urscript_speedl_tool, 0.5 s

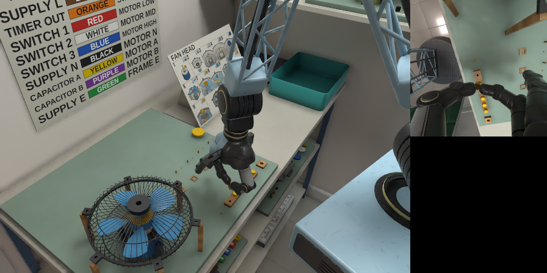R 81 661 614, -1 100 0, -64 -1 77, 5, tips 0 -18 159, 30 101 174, 0 11 160, -30 101 173. Base. Camera 763, 1 63 78, 100 -2 0

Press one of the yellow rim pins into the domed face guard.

speedl(in_tool([0.192, 0.005, -0.148, 0.05, -0.01, -0.13]), a=5)
rq_move(255)
set_thumb([0.000, 0.000, 0.000])
set_index([0.000, -0.002, 0.001])
set_middle([0.000, 0.000, 0.000])
set_ring([0.000, -0.007, 0.002])
set_base([0.000, 0.000, 0.000])
